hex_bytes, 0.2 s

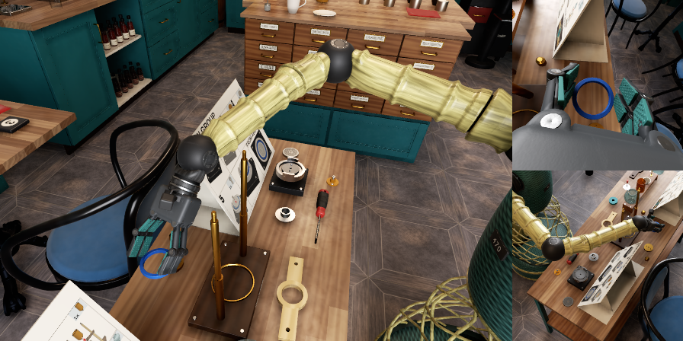R -193 575 418, -37 68 -63, -87 0 50, 70. Camera 718, 2 63 78, 100 -3 0

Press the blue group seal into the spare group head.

8078185A27AF80383C727
